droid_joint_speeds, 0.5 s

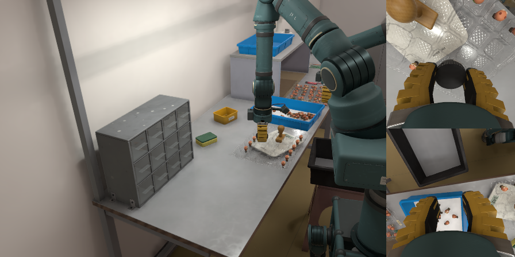R joints -10 80 41 81 -70 65 4, 507 187 159, 0 0 -100, -97 26 0, 37. L joints 30 38 -28 134 139 6 -91, 254 428 92, 0 0 -100, -99 -15 0, 42. Torso joints 71. Camera -941 292 741, 84 29 -45, 30 -95 -7

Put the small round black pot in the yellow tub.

[0.00, 0.00, 0.00, 0.00, 0.00, 0.00, 0.00, 0.59, 0.01, -0.04, 0.10, -0.27, 0.15, -0.03, 0.33, 0.59, 0.000]
